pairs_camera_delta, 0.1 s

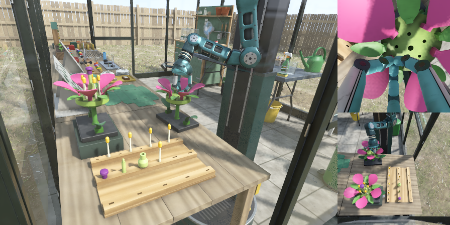R 58 -101 1014, -4 91 41, 68 -27 68, 0, tips 0 -9 150, 7 4 151, -5 3 149. Base. Camera 509, 4 -91 -41

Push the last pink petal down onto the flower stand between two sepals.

position x=-1 y=-21 z=-6 grip=+37 thumb thumb_x=+0 thumb_y=-19 thumb_z=+2 index index_x=+17 index_y=+10 index_z=+2 middle middle_x=-18 middle_y=+11 middle_z=+4 | base forward=+0 left=+0 turn_left=+0.0
